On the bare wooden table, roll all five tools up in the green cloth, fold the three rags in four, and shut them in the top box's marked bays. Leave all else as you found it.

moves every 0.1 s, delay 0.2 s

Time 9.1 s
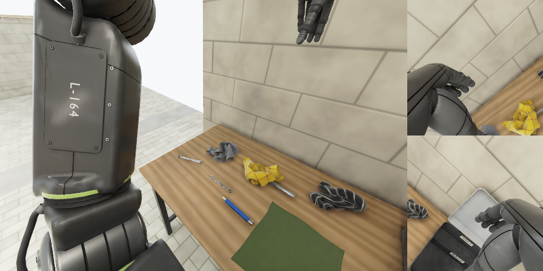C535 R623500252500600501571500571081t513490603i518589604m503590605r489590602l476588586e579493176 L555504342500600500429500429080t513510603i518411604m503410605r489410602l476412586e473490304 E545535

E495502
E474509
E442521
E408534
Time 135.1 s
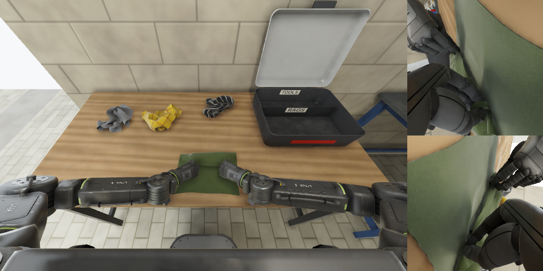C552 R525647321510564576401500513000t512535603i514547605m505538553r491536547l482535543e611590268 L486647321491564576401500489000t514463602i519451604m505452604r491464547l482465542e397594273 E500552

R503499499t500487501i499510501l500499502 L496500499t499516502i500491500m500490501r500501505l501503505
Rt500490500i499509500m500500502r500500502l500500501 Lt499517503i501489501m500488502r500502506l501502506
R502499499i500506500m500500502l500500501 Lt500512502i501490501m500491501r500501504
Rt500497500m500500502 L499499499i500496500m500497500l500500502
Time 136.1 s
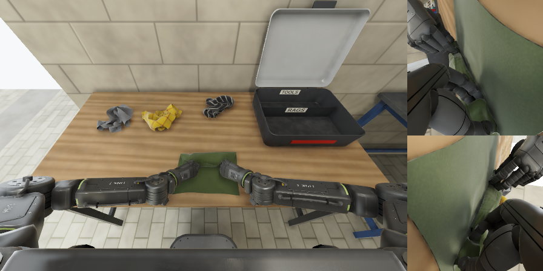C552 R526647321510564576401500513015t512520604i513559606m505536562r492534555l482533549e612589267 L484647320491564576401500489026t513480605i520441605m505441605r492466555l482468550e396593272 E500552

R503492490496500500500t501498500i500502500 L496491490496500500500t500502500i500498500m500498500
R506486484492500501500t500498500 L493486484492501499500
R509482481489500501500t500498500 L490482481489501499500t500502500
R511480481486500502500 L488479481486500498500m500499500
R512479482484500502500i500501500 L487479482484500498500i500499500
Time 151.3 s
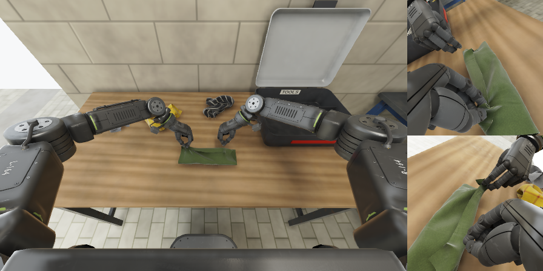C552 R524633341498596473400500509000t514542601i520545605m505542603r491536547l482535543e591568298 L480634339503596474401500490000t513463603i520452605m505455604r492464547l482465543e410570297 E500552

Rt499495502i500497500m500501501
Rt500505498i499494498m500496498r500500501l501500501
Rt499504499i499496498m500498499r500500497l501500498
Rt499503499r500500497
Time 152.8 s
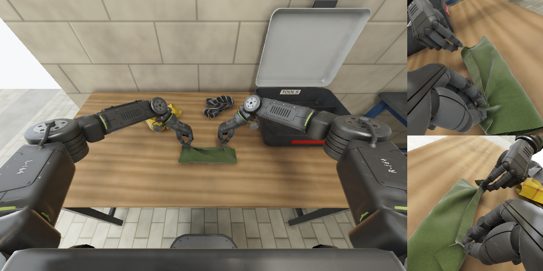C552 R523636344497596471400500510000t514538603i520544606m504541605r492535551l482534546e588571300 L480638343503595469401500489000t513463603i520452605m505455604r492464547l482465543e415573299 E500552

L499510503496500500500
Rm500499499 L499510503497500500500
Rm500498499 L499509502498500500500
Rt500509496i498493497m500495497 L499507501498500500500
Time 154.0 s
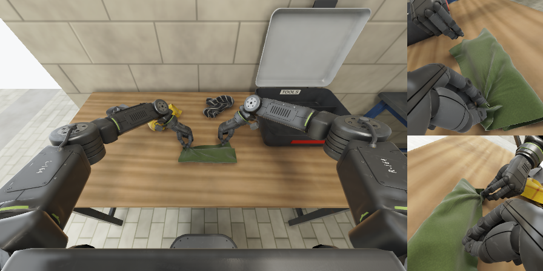C552 R523636344497596471400500510000t514540603i520545606m505539604r492536548l482535544e587571300 L479644346504593463401500489000t513463603i520452605m505455604r492464547l482465543e422578300 E500552

Rr500499502
Lt501490496i498507498m500504499r500500501l500500501
Rl500500501 Lt500498499i499503499m500501500r500502503l501502502
L498499499t499510501i500495500m500492501r500503505l501502505
Li500496500m500494501r500501504l500501504
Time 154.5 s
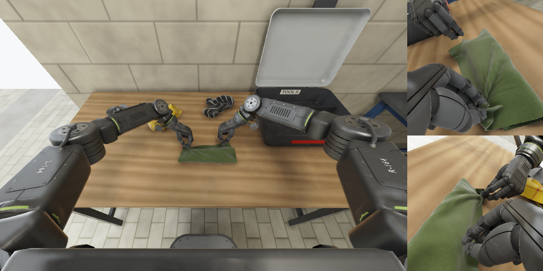C552 R523636344497596471400500510000t514539603i521544605m504540604r492535550l482534545e587571300 L479644346504593463401500489000t513463603i520452605m505455604r492464548l482465543e422578300 E500552

L497499499t500512501i500493500m500492501r500500503l500500503
Lt500511501i500492501m500492501r500500502
Rt499500500 L498500499i500493500l500500501
Lt500504500i500496500m500496500r500500502l500500501
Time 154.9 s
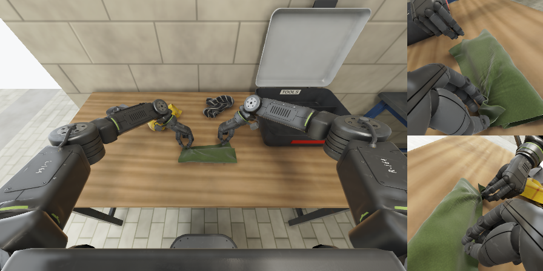C552 R523636344497596471400500510000t514539603i521544605m504540604r492535550l482534546e588571300 L478644346504593463401500489015t513474604i520447605m505447605r492466553l482467548e422578300 E500552

Lt500501500l500500501
L500499499r500500502l500500501
hold
hold
Ll501500501
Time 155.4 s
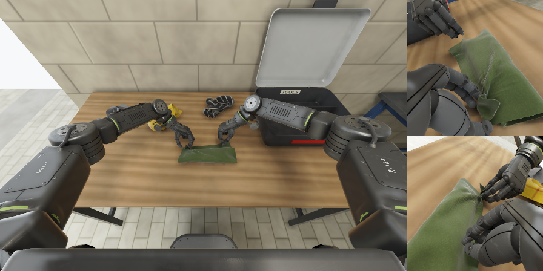C552 R523636344497596471400500510000t514538603i521544605m504540604r492535550l482534546e588571300 L478644346504593463401500489026t513480604i520441605m505441605r492466555l482467549e422578300 E500552

Rm500501501
hold
hold
hold
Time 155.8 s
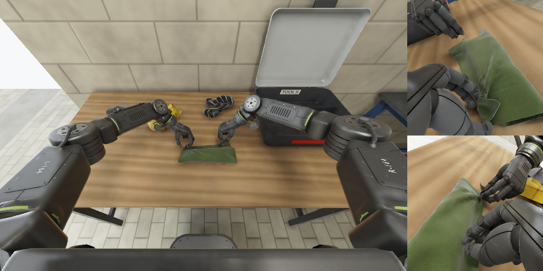C552 R523636344497596471400500510000t514538603i521544605m504540605r492535550l482534546e588571300 L478644346504593463401500489026t513480604i520441605m505441605r492466556l482467550e422578300 E500552

R501496499m499501500 L499496502502500500500t500501500i500499500m500499500
R502492500t499497500i499499500m500503500r500500502l500500501 L498493506504500500500t500503500i500497500m500497500
R504488500t499489501i500506501m500510501 L497488508507499500500
R506486500501501500500t499491501i500503500m500508501l500500501 L496484508509499501500
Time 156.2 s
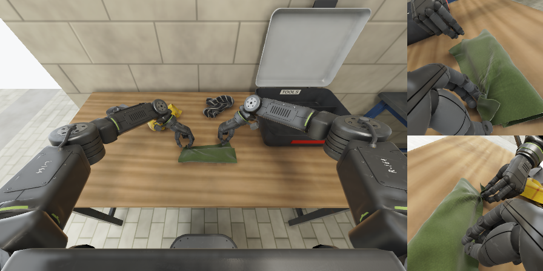C552 R523636344497596471400500510000t513538603i521544605m504540605r492535550l482534546e588570300 L478644346504593463401500489026t513480604i520441605m505441605r492466556l482467550e422578300 E500552

R507486499503503499500t500488501i500508500m500511501r500500502l500500501 L495479504511497501500t500502500i500498500m500498500
R508487498506505499500t500496501i500504500m501504500l500500501 L494476500513495502500t500502500i500498500m500498500
R508489495511508498500t500493501i500508500m501507500l500500501 L494474495514492502500t500503500i500497500m500497500e465476490
R508490494514510498500t500497501i500503500m501503500r500500501l500500501 L494473491514490502500e464476487
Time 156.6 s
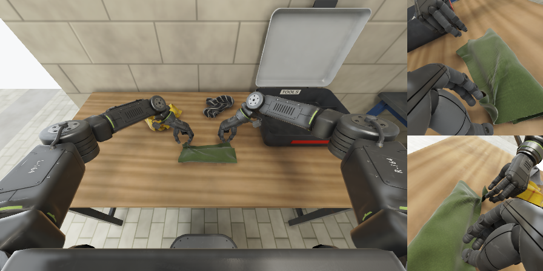C552 R525632345497596472401500511008t512529604i521549606m504550606r492535553l482534547e590568299 L477640349503596471401500488032t512483604i520438605m505438605r492466556l482467550e418575300 E500552

R507492493514510498500t500493500i499508500m500507500l500500501 L495476490512490502500t500503500i500498500m500498500e469477487
R505495494512509498500t500489500i499511500m500511500 L497481490510491501500
Rr500499501l501499502 L498488493
R501499498 L499493496503497500500
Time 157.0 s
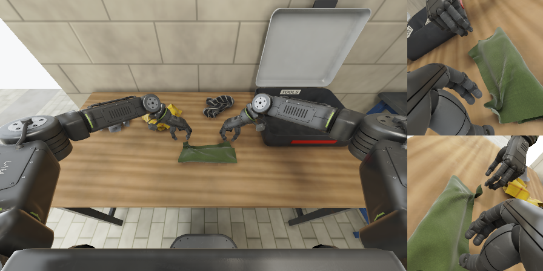C552 R528629344497599485402500520021t513523605i520556606m505556606r492535554l482534548e598564295 L475632348503599486402500478038t512486604i520435605m505435605r492466556l482467550e406568296 E500552

Rl500499501
hold
hold
hold
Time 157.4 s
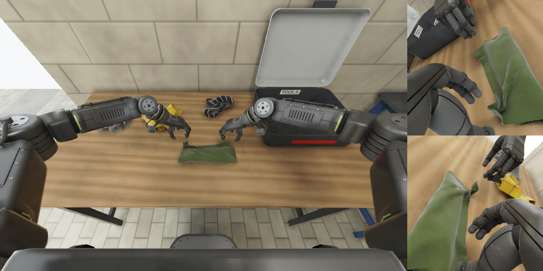C552 R528629344498600491403500525040t512513604i520565606m505566606r492534555l482533550e601563293 L475629347503600492404500473040t512487604i520435605m505435605r492466556l482467550e403565294 E500552

Rl501500500
hold
Rt500498501i500504501m500501500r500500501
Rt500491501i500511501m500507500r500499512l500499503
Rt500483500i499517500m499515501r498509533l500500521
Rt500480498i498516498m499520500r497539545l497519538
Ri498512498m499517499r496554533l492549533
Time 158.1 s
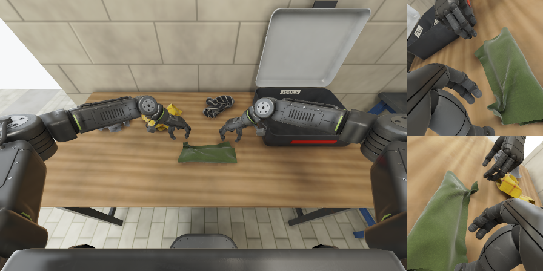C552 R528629344498600491403500525047t512510605i520570607m505568606r492533558l482532551e601563293 L475629347503600492404500473040t512487604i520435605m505435605r492466556l482467550e403565294 E500552

Ri499507498r499546512l494553513
Rr501522500l496535498
Rr501509498l500514495
R500499498501501500500
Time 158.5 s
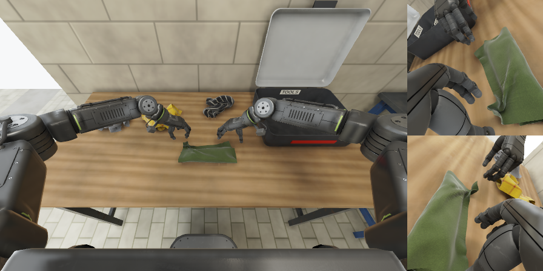C552 R528629344498600491403500525081t512491604i518588605m504589606r488581604l476573591e601563293 L475629347503600492404500473040t512487604i520435605m505435605r492466556l482467550e403565294 E500552

R498498498501504500500l501502499 L498499499501498500500
R496497498502507499500 L495497498501496501500
R493496497502512499500 L490495498502494501500
R490495496503515498500e500486502 L487494498503492501500
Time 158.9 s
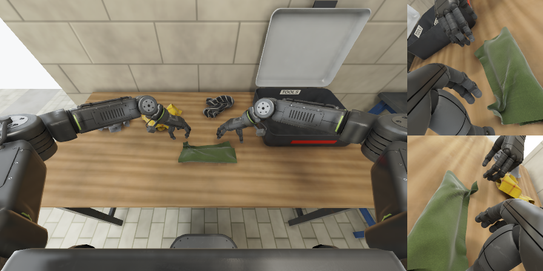C552 R528629343497600492403500526081t512490603i518589604m504590605r489590602l476587586e601562292 L474629347503600492404500473040t512487604i520435605m505435605r492466556l482467550e402565294 E500552

R488495495503518499500e498483504 L484493498503490501500
R487495495503519499500 L484492497503489501500
R486496494503519499500 L483492496503488501500
R486497494503519499500 L484491496503488501500
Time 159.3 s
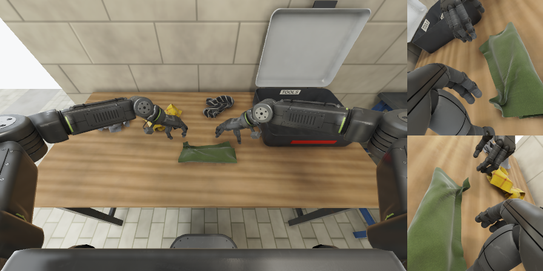C552 R526628343498600495409501540081t512490603i518589604m504590605r489590602l477588586e602559293 L471628347502600495406500465040t512487604i520435605m505435605r492466556l482467550e399563291 E500552

R486497494503519499500 L484490496502488501500
R486498494502520499500 L484490496502488501500
R486498495502520499500 L483490496502487501500
R486499495501520499500 L483490495501487501500
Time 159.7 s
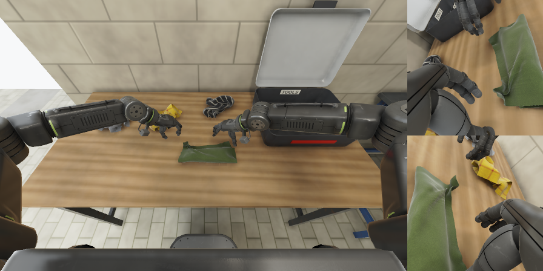C552 R522627342499600498419500559081t512490603i518589604m504590605r489590602l477588586e601555294 L466625346501600498412500453040t512487604i520435605m505435605r492466556l482467550e394559287 E500552

R486499495501520500500 L483490495501487501500e489488489
R486499495501521500500e487510508 L483490495500487501500e489489489
R485499495501521500500 L483489495500486500500
R484500494501522500500 L483489495500486500500
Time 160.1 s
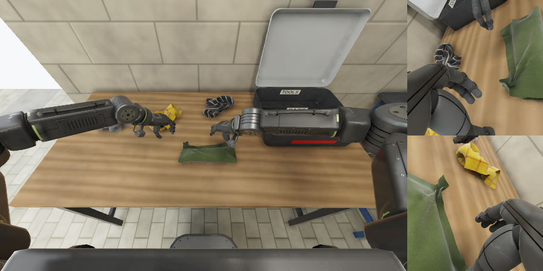C552 R517627340500600499434501575081t512490603i518589604m504590605r489590602l477588586e599558295 L460622345500600500419500441040t512487604i520435605m505435605r492466556l482467550e389556283 E500552

R482501494501523500500 L482489494500486500500
R481502493501524500500 L482489494500486500500
R481504493500524500500 L482488494500485500500
R482505492500523501500 L482487493500485500500
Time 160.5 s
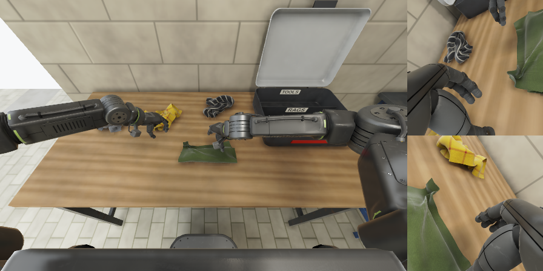C552 R512627339500600500454500589081t512490603i518589604m504590605r489590602l477588586e593562299 L454618344500600500429500429040t512487604i520435605m505435605r492466556l482467550e386554278 E500552

R483507493500521501500e469506513 L482486493500484501500
R485508493500519500500e470500513 L482486492500484500500
R488508495501516500500e472497512 L482485491500483500500
R491511495501513500500e477499509 L482485491500483500500
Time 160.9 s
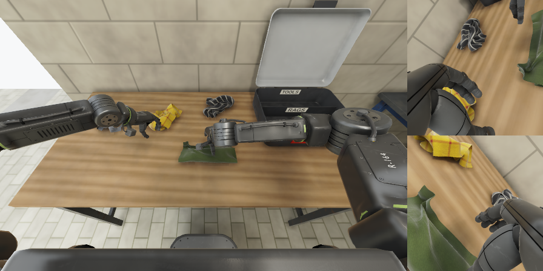C552 R506629337500600500478500598081t512490603i518589604m504590605r489590602l477588586e585567302 L448615342500600500442500418040t512487604i520435605m505435605r492466556l482467550e382553273 E500552

R494517496500509500500e480500507 L482483491500482500500
R497523497500507500500e481499506 L483482490500482501500
R499525498e485501504 L485483491500484501500
R500522499e488501503 L488486493500487501500
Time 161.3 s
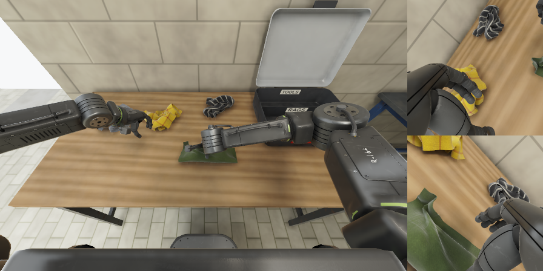C552 R503632336500600500494500600081t512490603i518589604m504590605r489590602l477588586e577566306 L442610339500600500459500409040t512487604i520435605m505435605r492466556l482467550e379552267 E500552

R501514499500501500500 L493491495
R501507499
L500498498500499500500
hold
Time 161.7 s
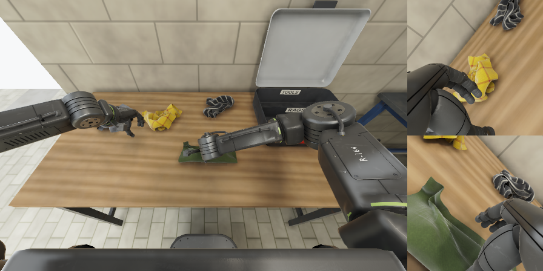C552 R502640336500600500498500600081t512490603i518589604m504590605r489590602l477588586e573566307 L438606337500600500474500404040t512487604i520435605m505435605r492466556l482467550e377551263 E500552

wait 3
L502499499
R502499500
hold
L502499499
R501499499
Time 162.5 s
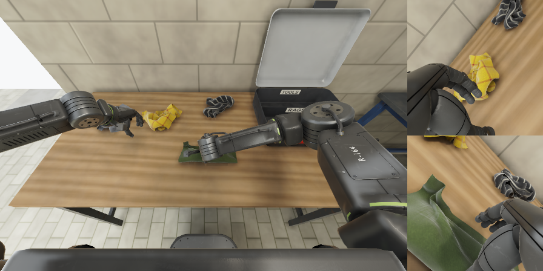C552 R502640335500600500498500600081t512490603i518589604m504590605r489590602l477588586e573566307 L438605337500600500475500403040t512487604i520435605m505435605r492466556l482467550e377551263 E500552

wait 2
R501502498501500500500
R501504498
R501508498502500500500
R500511498502500500500
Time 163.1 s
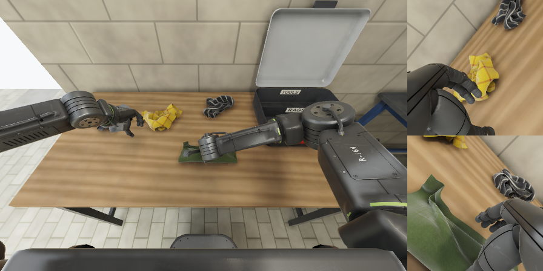C552 R502640336500600500498500600081t512490603i518589604m504590605r489590602l477588586e573566307 L438605337500600500475500403040t512487604i520435605m505435605r492466556l482467550e377551263 E500552

R500513497503500500500
R501513497503500501500
R501511497503500501500
R501508498
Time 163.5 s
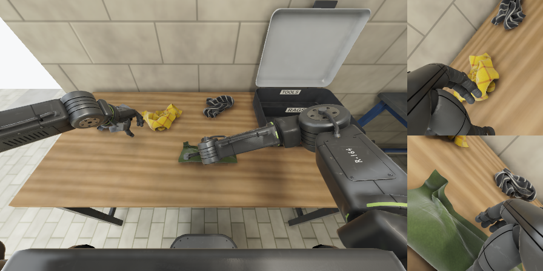C552 R502644335500600502498498600081t512490603i518589604m504590605r489590602l477588586e572569306 L438605337500600500475500403040t512487604i520435605m505435605r492466556l482467550e377551263 E500552

R501505498
R501502499501500500500
hold
hold
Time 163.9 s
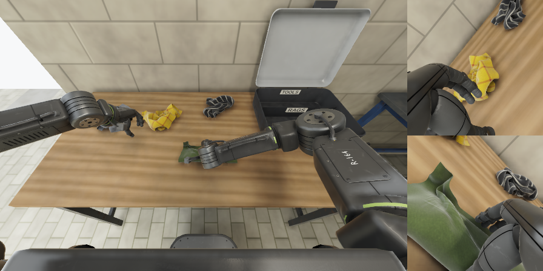C552 R502647335500600505498495600081t512490603i518589604m504590605r489590602l477588586e572572306 L438605337500600500475500403040t512487604i520435605m505435605r492466556l482467550e377551263 E500552

hold
Rt500501501i500498501m499498500r500498500l500499501
hold
Rt500501500i500498501m500499500r500496500l500497501
Rt500508502i500496501m500497500l500498501
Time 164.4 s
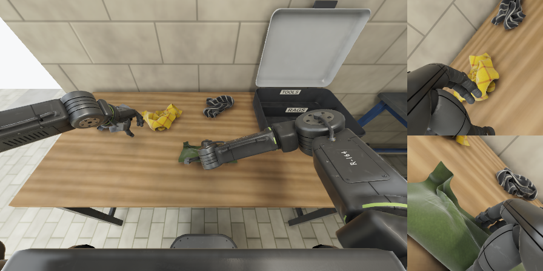C552 R502647335500600506498494600081t512490603i518589604m504590605r489590602l477588586e572572306 L438605337500600500475500403040t512487604i520435605m505435605r492466556l482467550e377551263 E500552

Rt500503501i500498500m500498500l500501500
Rt500505501i500499500l500500501
Rt501511502i500498500m500497500r500496500l500497502
Rt501518503i500494501m500495501l500496502
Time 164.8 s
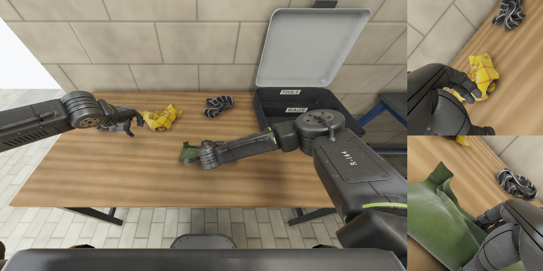C552 R502647335500600505498495600077t512495604i518582606m503587605r489586602l477586587e572572306 L438605337500600500475500403040t512487604i520435605m505435605r492466556l482467550e377551263 E500552

hold
Rt500493499i500508498m500501500r500501500l500501500
Rt500495499i500507498m500500499r500498500l500499501
Rt500498500i500505499
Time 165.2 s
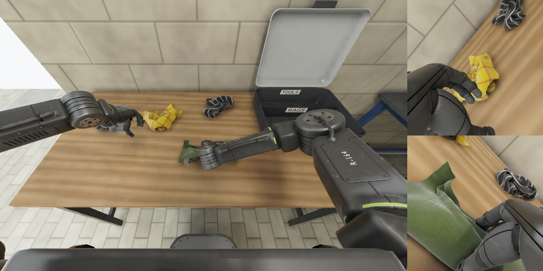C552 R502647335500600506498494600063t513504607i518577607m503582606r489582602l477582589e572572306 L438605337500600500475500403040t512487604i520435605m505435605r492466556l482467550e377551263 E500552

Rt500501500m500499500
Rt500508501i500496501m500497500r500498500l500499501
Rt500513500i500493501m500496500
Rt501522499i500489501m500494500
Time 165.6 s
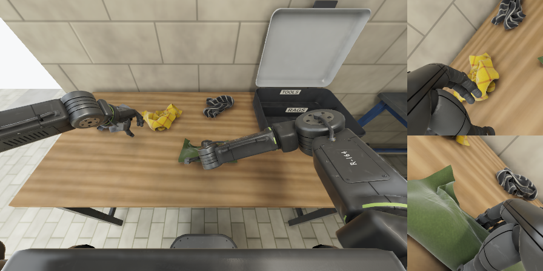C552 R502647335500600505498495600069t513501606i518583606m503582605r489581602l476581589e572572306 L438605337500600500475500403040t512487604i520435605m505435605r492466556l482467550e377551263 E500552

Rt501524497i500488501m500493500r500498500l500499500
Rt501523496i500487501m500493500r500497500l500499501
Ri500487500m500492499
Rt501523495i500486500r500496501l500499500
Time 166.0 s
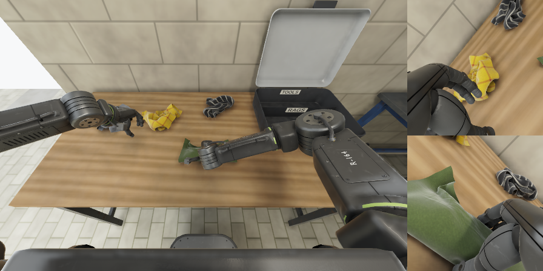C552 R502647335500600506498494600055t513511607i518578607m503578605r489580602l477579590e572572306 L438605337500600500475500403040t512487604i520435605m505435605r492466556l482467550e377551263 E500552

hold
Rt501524495i499487500m500492500r500497500l500498501
Rt501525494i499485499m500490500r500495500l500497501
Rl500496501
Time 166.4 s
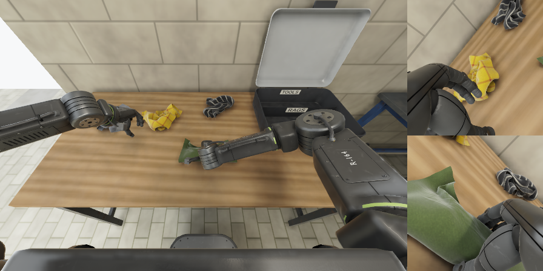C552 R502647335500600506498494600053t514511606i518576607m503577605r489578602l477578590e572572306 L438605337500600500475500403040t512487604i520435605m505435605r492466556l482467550e377551263 E500552

Rt501526494i500484499m500489499r500494500l500496501
Rt501528492i500482498m500488498r500493500l500495501
Rt501530492i500482498m500487498r500492500l500494501
Ri500482498l500494500
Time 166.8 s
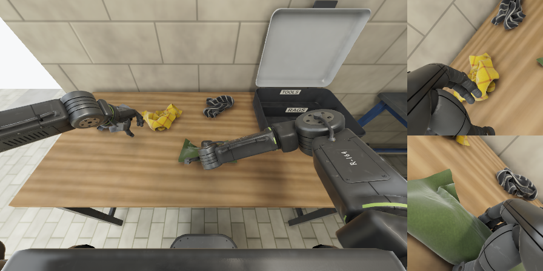C552 R502647335500600506498494600052t514510605i517575606m503576605r489576602l477576591e572572306 L438605337500600500475500403040t512487604i520435605m505435605r492466556l482467550e377551263 E500552

Rt501532492i500482498m501487499r501495500l501494500
Ri501481498m501487499
Rt500534491
Rt499534491m500487498r500496500
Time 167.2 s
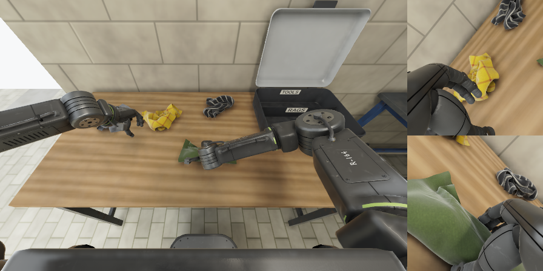C552 R502647335500600506498494600052t516509605i516573606m503573605r489573602l476571591e572572306 L438605337500600500475500403040t512487604i520435605m505435605r492466556l482467550e377551263 E500552

hold
hold
hold
Rr501496500
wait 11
R501498499
R501496499
R501493499
R501491499e500493502
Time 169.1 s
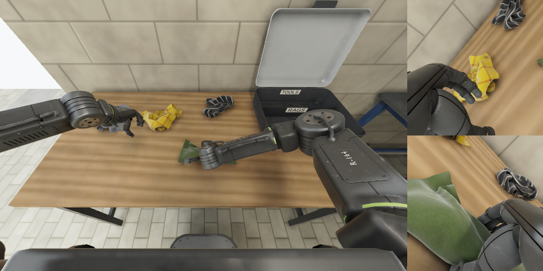C552 R502647335500600506498494600052t517508605i517573606m503572605r490572602l477571591e572572306 L438605337500600500475500403040t512487604i520435605m505435605r492466556l482467550e377551263 E500552

R501490499l500496501
R501490499
R501490499
R501489499l500499500
